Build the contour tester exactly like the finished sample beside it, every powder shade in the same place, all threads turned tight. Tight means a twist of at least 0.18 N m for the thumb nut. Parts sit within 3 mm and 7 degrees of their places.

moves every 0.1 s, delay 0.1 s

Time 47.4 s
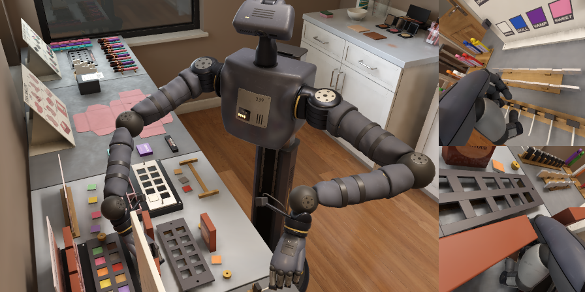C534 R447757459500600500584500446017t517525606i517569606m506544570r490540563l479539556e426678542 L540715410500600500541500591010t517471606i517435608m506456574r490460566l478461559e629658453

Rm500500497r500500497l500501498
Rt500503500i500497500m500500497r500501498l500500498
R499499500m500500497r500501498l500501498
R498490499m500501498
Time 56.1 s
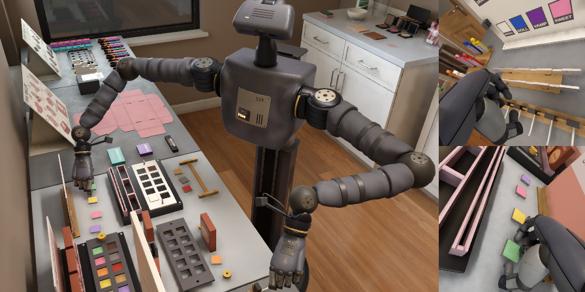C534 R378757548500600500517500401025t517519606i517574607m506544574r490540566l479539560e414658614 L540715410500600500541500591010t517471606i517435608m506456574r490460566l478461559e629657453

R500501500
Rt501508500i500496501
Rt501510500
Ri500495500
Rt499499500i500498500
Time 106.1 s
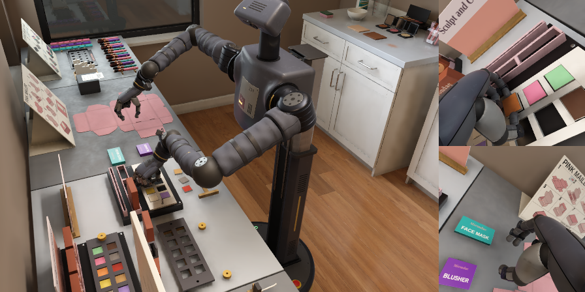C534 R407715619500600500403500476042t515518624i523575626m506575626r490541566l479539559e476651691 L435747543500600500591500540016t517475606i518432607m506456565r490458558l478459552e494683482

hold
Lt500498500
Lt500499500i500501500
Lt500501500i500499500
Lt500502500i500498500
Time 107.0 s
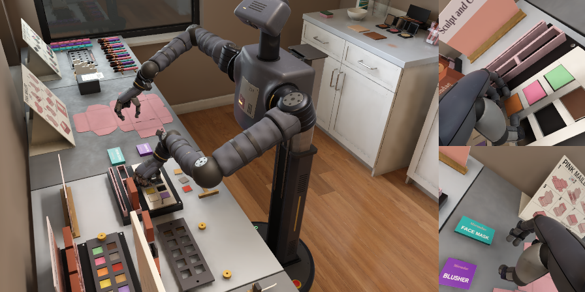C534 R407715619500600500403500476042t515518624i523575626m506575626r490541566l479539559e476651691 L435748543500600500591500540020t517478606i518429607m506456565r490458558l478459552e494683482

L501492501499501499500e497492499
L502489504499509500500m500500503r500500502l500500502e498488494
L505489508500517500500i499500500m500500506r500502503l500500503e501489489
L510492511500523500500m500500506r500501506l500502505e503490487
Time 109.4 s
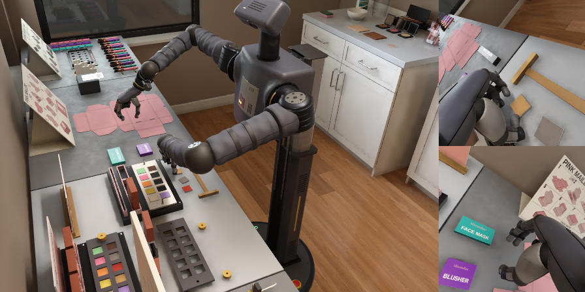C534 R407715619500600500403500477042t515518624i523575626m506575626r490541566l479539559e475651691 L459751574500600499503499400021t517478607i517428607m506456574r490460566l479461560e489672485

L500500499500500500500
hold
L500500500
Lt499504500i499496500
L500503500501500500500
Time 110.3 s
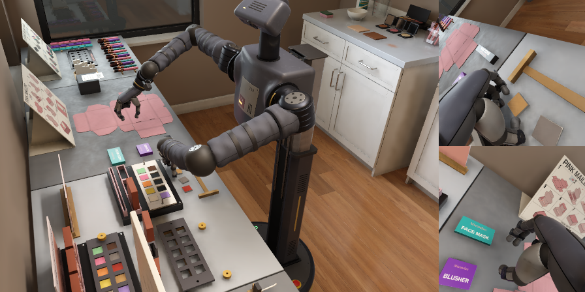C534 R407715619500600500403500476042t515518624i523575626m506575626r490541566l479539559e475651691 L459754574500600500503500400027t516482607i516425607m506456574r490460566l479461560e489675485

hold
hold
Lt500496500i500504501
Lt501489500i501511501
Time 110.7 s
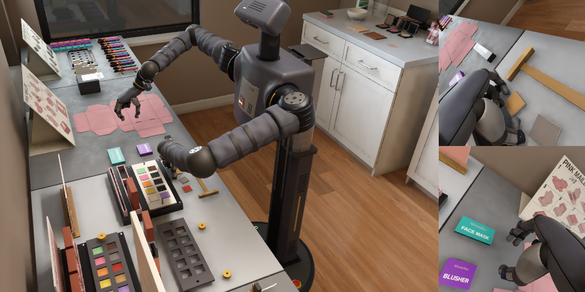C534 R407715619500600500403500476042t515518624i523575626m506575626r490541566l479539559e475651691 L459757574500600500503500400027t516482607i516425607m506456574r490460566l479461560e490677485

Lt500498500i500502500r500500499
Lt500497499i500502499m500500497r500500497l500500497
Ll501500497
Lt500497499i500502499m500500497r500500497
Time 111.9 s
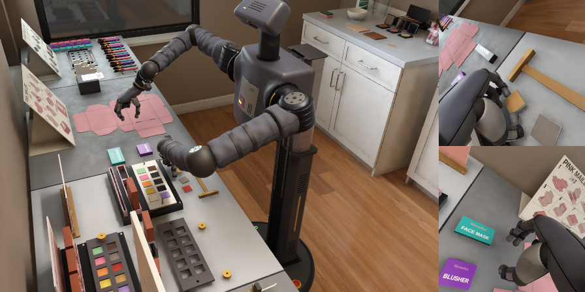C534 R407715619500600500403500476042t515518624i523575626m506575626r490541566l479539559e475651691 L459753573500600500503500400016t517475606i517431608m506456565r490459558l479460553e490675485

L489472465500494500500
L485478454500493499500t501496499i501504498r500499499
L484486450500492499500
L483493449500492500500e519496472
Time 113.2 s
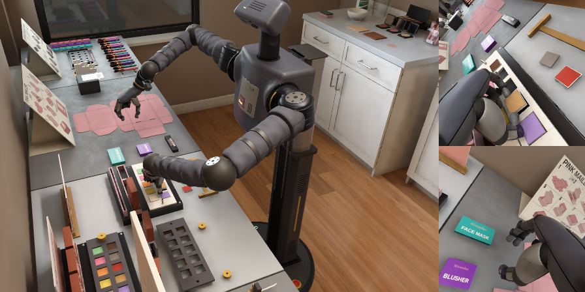C534 R407715619500600500403500477042t515518624i523575626m506575626r490541566l479539559e475650691 L447746538500600501523501403016t517475607i517432607m506456565r490458557l478459552e502669462

L499503500499497500500
L500503500
L500503500500499500500
hold
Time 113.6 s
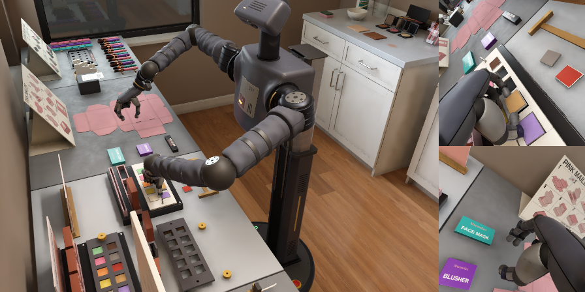C534 R407715619500600500403500476042t515518624i523575626m506575626r490541566l479539559e475650691 L446747538500600500526500403016t517475607i517432607m506456565r490458557l478459552e502669462

L500501500
hold
hold
hold
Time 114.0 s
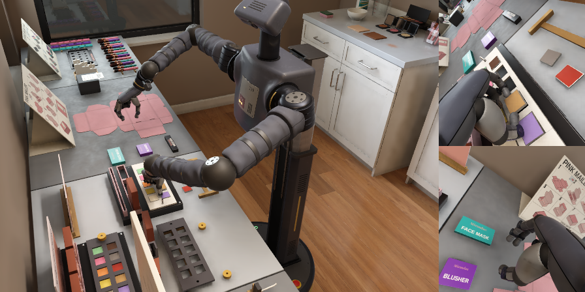C534 R407715619500600500403500476042t515518624i523575626m506575626r490541566l479539559e475650691 L446748538500600500526500404016t517475606i517432607m506456565r490458557l478459552e502669462

Lt500497499i500503499
Lt500499500i500501500
Lt500501500i500499500
Lt500502500i500498500
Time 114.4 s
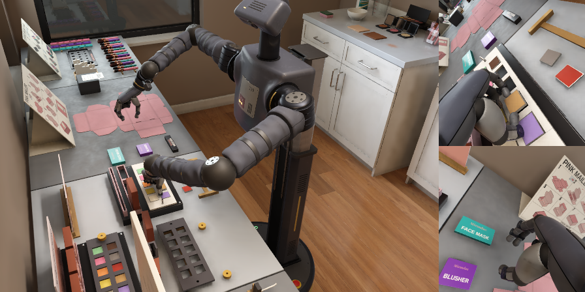C534 R407715619500600500403500476042t515518624i523575626m506575626r490541566l479539559e475650691 L446748538500600500526500403017t517475606i517431607m506456565r490458557l478459552e502669462

Lt500503500i500498500
hold
L500500500
L500496500i500499500
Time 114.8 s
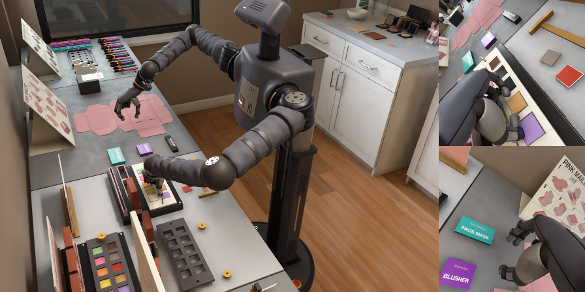C534 R407715619500600500403500477042t515518624i523575626m506575626r490541566l479539559e475650691 L446748538500600500526500403020t517477606i517429607m506456565r490458557l478459552e502669462

L501492501500499500500
L507491507500494500500m500500503r500500502l500500502
L515492515500489500500m500500506
L520496521500486500500m500500506r500501506l500501505
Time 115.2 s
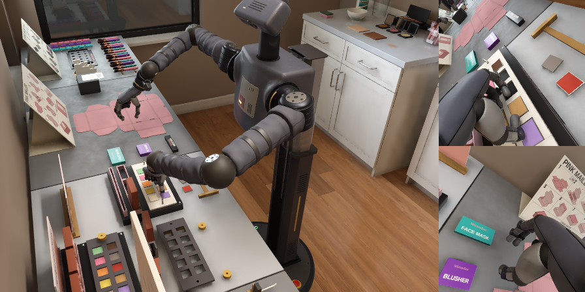C534 R407715619500600500403500476042t515518624i523575626m506575626r490541566l479539559e475650691 L448745539500600500530500405021t517478606i517428607m506456566r490458558l478459553e502666462

L523501524500485500500m500500505e495491503
L524504524500485500500m500500503r500499503l500500503e501513502
L526507527500482500500m500500502r500500502
L528509530501479500500l501501502
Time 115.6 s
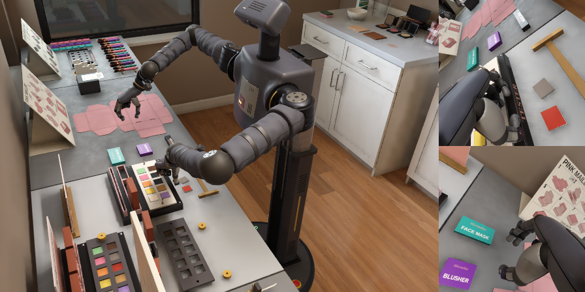C534 R407715619500600500403500476042t515518624i523575626m506575626r490541566l479539559e475651691 L459745550500600499553499415021t517478606i517428607m506456573r490458564l478460558e501664462

L524511526501481501500m500500501
L515513518500486501500r500501501
L507511510500492500500r500501501
L503506503500497500500
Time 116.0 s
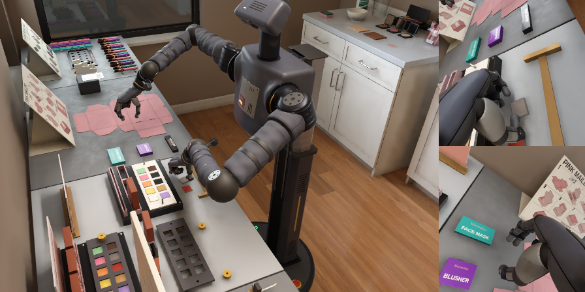C534 R407715619500600500403500477042t515518624i523575626m506575626r490541566l479539559e475650691 L468750560500600500572500430021t517478606i517428607m506456574r490460565l479461559e505683466

hold
hold
L500500500t499501500i499499500
L499504500t499503500i499496500
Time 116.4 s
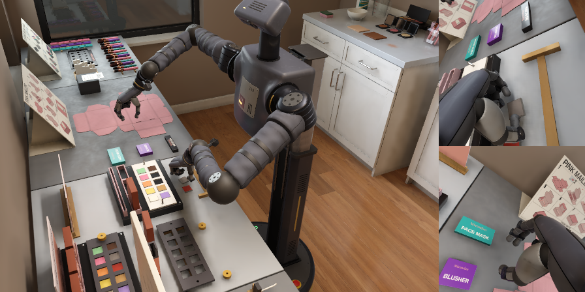C534 R407715619500600500403500476042t515518624i523575626m506575626r490541566l479539559e475650691 L468751561500600500573500432021t517478606i517428607m506456574r490460566l479461560e505685467

L499508500
L500512499t500502500
L500514499
L501509500
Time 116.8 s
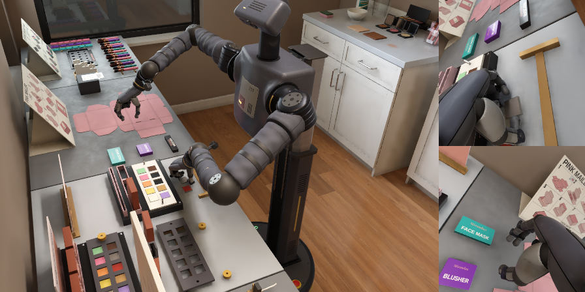C534 R407715619500600500403500476042t515518624i523575626m506575626r490541566l479539559e475650691 L468755560500600500573500431026t516481606i516425607m506456574r490460566l479461560e506687468

hold
Li500500501
hold
Lt500496500i500503501
Lt501490500i501511501
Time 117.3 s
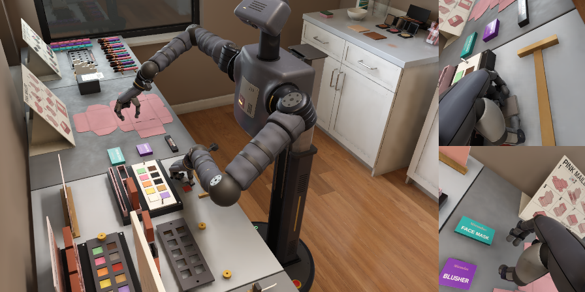C534 R407715619500600500403500476042t515518624i523575626m506575626r490541566l479539559e475650691 L468757561500600500573500431026t516481606i516425607m506456574r490460566l479461560e507688468

Lt500498500i500502500m500500499
Lt500498499i500502499m500500497r500500497l500500497
Ll501500497
Lt500497499i500502499m500500497r500500497
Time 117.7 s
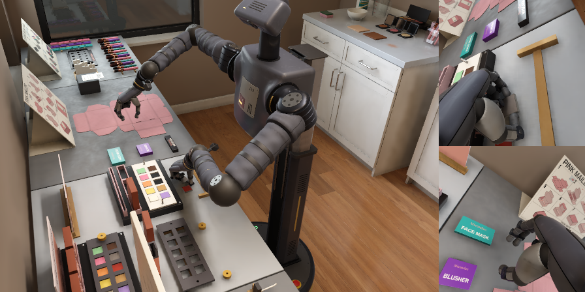C534 R407715619500600500403500477042t515518624i523575626m506575626r490541566l479539559e475650691 L468757561500600500573500431018t516476606i517430607m506456572r490460564l479461558e507688468

Li500503500m500500497r500500497l501499497
Lt501497500m500500497
Li500503500m500500497r500500497l500500498
Lm500500497r500499498l500499498
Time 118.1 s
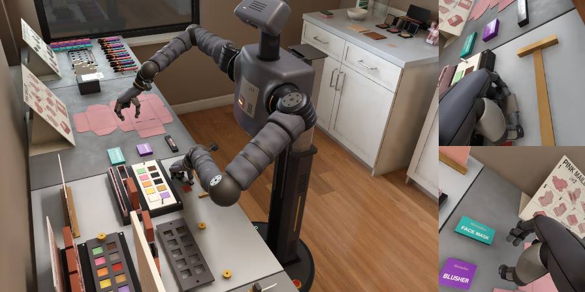C534 R407715619500600500403500477042t515518624i523575626m506575626r490541566l479539559e475650691 L468757561500600500573500431017t517475606i517431607m506456568r490460561l479460555e507688468

L500499500t500497499i500504499m500500497r500499498
L499493500m500499498
L497484500500502500500r499499499l500499499e493485497
L488476499500506500500e486472497
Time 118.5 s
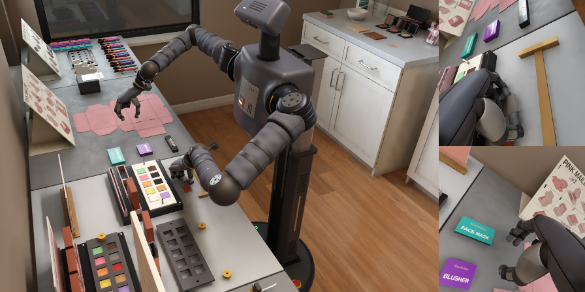C534 R407715619500600500403500476042t515518624i523575626m506575626r490541566l479539559e475650691 L468755561500600500573500431016t517475606i517431607m506456565r490459558l479459553e506688468

L477472499500509500500e481463499
L466477498500511499500
L460484497500511499500
L457491497501511500500
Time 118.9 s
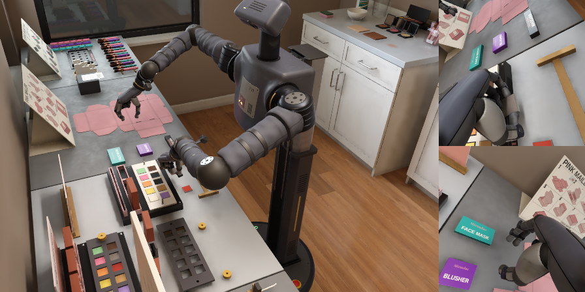C534 R407715619500600500403500476043t515518624i523575626m506575626r490541566l479539559e475651691 L456744560500600500562499421017t517475606i517431607m506455565r490459558l478458552e499673468

L459497498501510500500
L472505498500507500500
L486510499500504500500
L495509499
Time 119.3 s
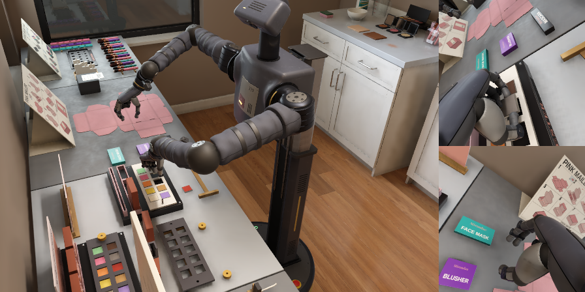C534 R407715619500600500403500477042t515518624i523575626m506575626r490541566l479539559e475651691 L441745559501600500551500414017t517475606i517431607m506455565r490459558l478458552e492665475

hold
L501500500
hold
hold
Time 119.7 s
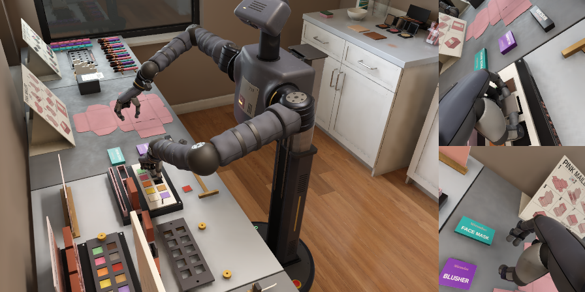C534 R407715619500600500403500476042t515518624i523575626m506575626r490541566l479539559e475651691 L441746559500600500551500414017t517475606i517431607m506455565r490459558l478458552e491667476

L501501500500500501500
L501503499
L501504499
L501504500
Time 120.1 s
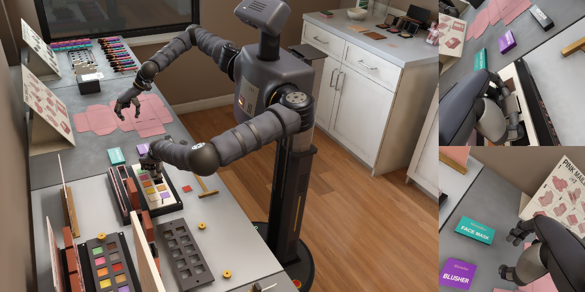C534 R407715619500600500403500477042t515518624i523575626m506575626r490541566l479539559e475651691 L441747559500600500551500414017t517475606i517431607m506455565r490459558l478458552e492667476

hold
L500501500
hold
hold
L500500499500501500500
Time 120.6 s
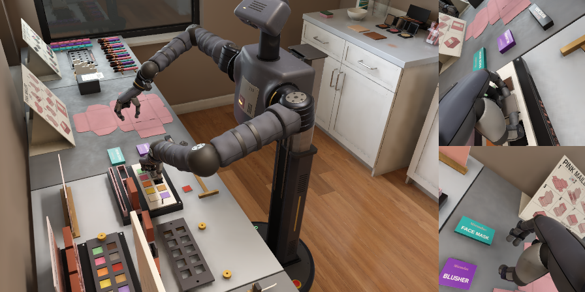C534 R407715619500600500403500477042t515518624i523575626m506575626r490541566l479539559e475651691 L441748559500600500551500414017t517475606i517431607m506455565r490459558l478458552e492668476

L499500499500501499500
hold
hold
hold
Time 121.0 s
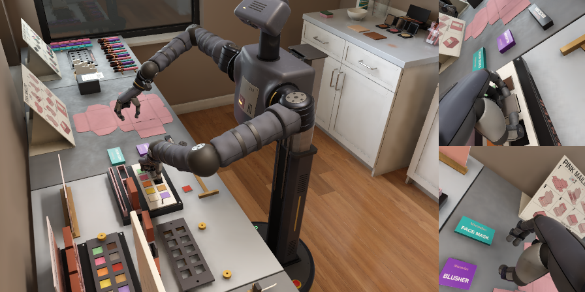C534 R407715619500600500403500477042t515518624i523575626m506575626r490541566l479539559e475651691 L441748558501600500550500414017t517475606i517431607m506455565r490459558l478458552e492668476

Lt500498500i500502500
Lt500501500i500501500
Lt500502500i500498500
Lt500502500i500497500
hold
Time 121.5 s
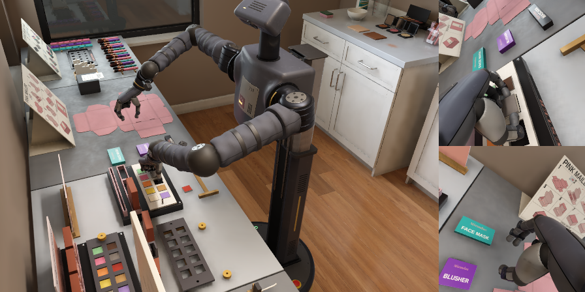C534 R407715619500600500403500476042t515518624i523575626m506575626r490541566l479539559e475651691 L441748559500600500550500413018t517476606i517431607m506455565r490459558l478458552e492668476

hold
L500497500
L500493500
L507491497t500501500m500501503r500500502l500501502
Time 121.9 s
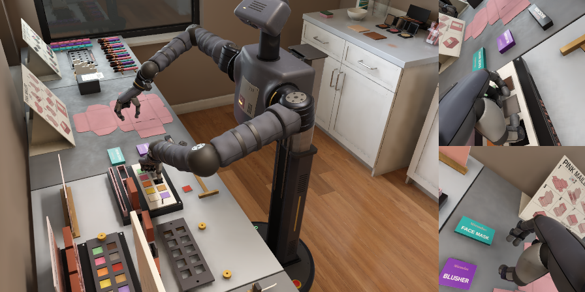C534 R407715619500600500403500476042t515518624i523575626m506575626r490541566l479539559e475651691 L441747559500600500550500413020t517477606i517428607m506455565r490459558l478458552e492668476

L519491493500501500500m500501505r500500504l500502503
L532494488500502500500m500500506l500501502
L543499484500502500500m500500505r500500504l501502503
L550505482500502500500m500500504r500500502l501501503e523501471
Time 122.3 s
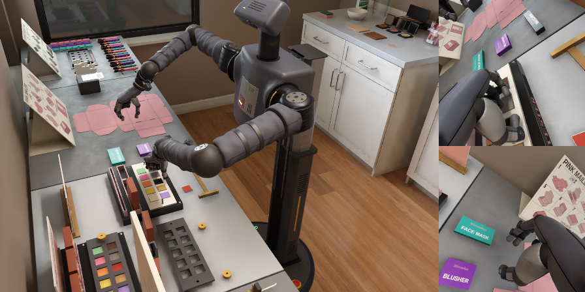C534 R407715619500600500403500476042t515518624i523575626m506575626r490541566l479539559e475651691 L446744557500600500549500413021t517478606i517428607m506456569r490459561l478460555e495665470

L551510482500502500500r500500502l501501503
L542513485500502500500r500500502
L528516490l500500502
L514514495r500501501
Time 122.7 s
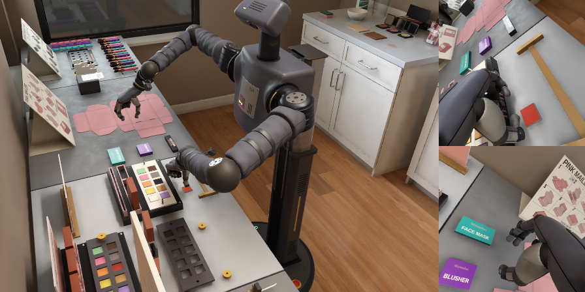C534 R407715619500600500403500476042t515518624i523575626m506575626r490541566l479539559e475651691 L469747548499600500546501411021t517478606i517428607m506456574r490459564l479461558e506668458

L505507499500501499500r500501501
hold
hold
hold
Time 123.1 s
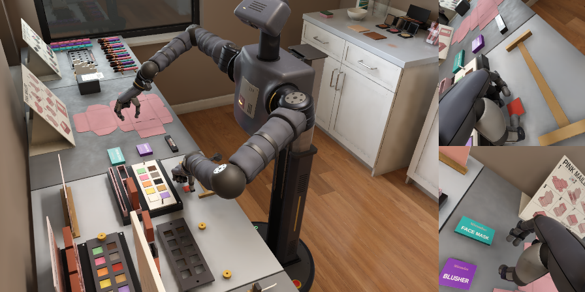C534 R407715619500600500403500477042t515518624i523575626m506575626r490541566l479539559e475651691 L473751547500600500545500411021t517478606i517428607m506456574r490460566l478461560e509671456

L500504499t499503500i499497500
L500509500
L500512500
L500513500
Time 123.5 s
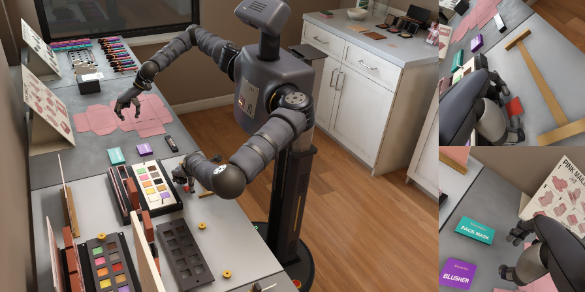C534 R407715619500600500403500477042t515518624i523575626m506575626r490541566l479539559e475651691 L473753547500600500545500411024t516480606i516426607m506456574r490460566l478461560e509672457

L500509500
hold
Li500500501
hold
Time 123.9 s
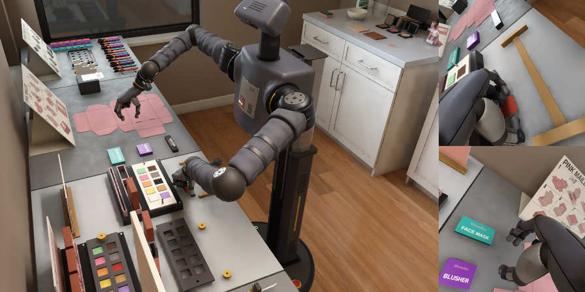C534 R407715619500600500403500476042t515518624i523575626m506575626r490541566l479539559e475651691 L473757547500600500545500411025t516481606i516426607m506456574r490460566l478461560e509674458

Lt500496500i500503501
L500500499499500500500t502491500i501507501
Lt500498500i500502500r500500499l501499499
Lt500498499i500502499m500500497r500500497l501500497
L500501500i500502499l501500497
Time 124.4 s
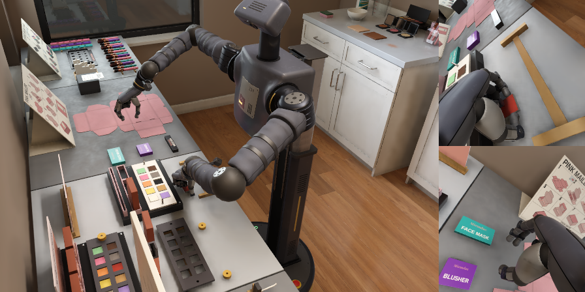C534 R407715619500600500403500476042t515518624i523575626m506575626r490541566l479539559e475651691 L473757547500600500545500411018t517476606i517430607m506456574r490460565l479461559e509674458

Lt500498499m500500497r500500497
Lt500497500i500503500m500500497r500500497l501500497
Lt501497500m500500497
L500499500i501503500m500500497r500500497l500499498
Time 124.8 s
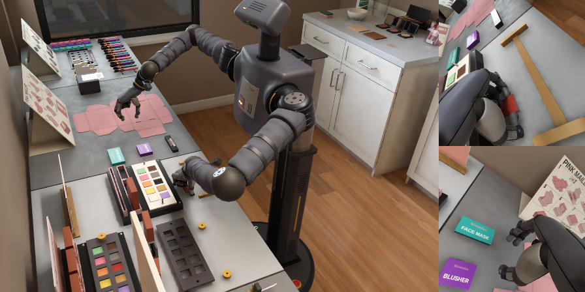C534 R407715619500600500403500476042t515518624i523575626m506575626r490541566l479539559e475651691 L473757547500600499545500411017t516475606i517431607m506456569r490460561l479461555e509674458

L500492500t501497499m500500497r500499498l500499498
L497484500i500504499m500500497r500499498
L487476501500501500500t500496499i500504499l500499499
L477472502500502500500r500499499l500499499e482467508
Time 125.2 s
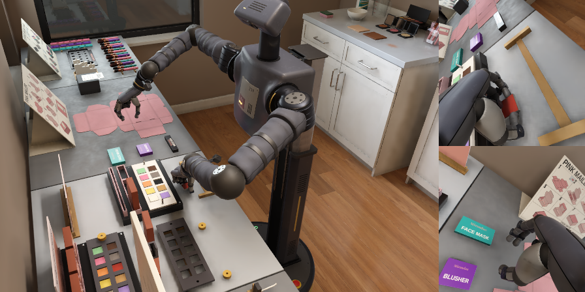C534 R407715619500600500403500476042t515518624i523575626m506575626r490541566l479539559e475651691 L472752547500600499545499411016t517475606i517432607m506456565r490459559l479460553e508672457

L466476503500503500500
L459484503
L457492503500502500500r499499499
L459498502500502500500
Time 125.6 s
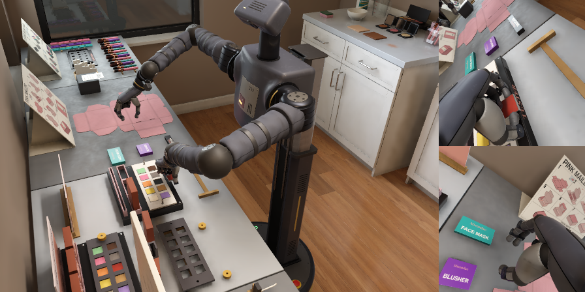C534 R407715619500600500403500477042t515518624i523575626m506575626r490541566l479539559e475650691 L456743548500600499542499409016t517475606i517432607m506456565r490459558l478459552e500659463

L472505501
L486510501500501500500
L495508500
L499503500
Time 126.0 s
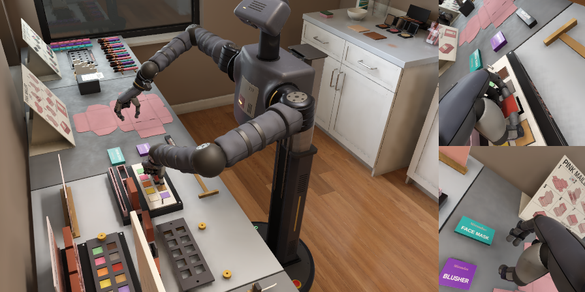C534 R407715619500600500403500476042t515518624i523575626m506575626r490541566l479539559e475650691 L445745549500600499540499408016t517475606i517432607m506456565r490458557l478459552e495662469

L500500500500500501500
hold
hold
L501502499501501500500
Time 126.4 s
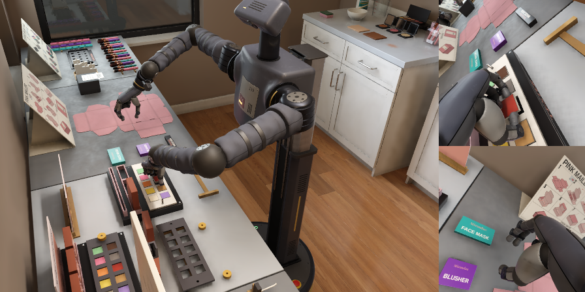C534 R407715619500600500403500476042t515518624i523575626m506575626r490541566l479539559e475650691 L445746549500600499540499408016t517475606i517432607m506456565r490458557l478459552e495663469

L501504499501502500500
L500505500
L500504501
hold
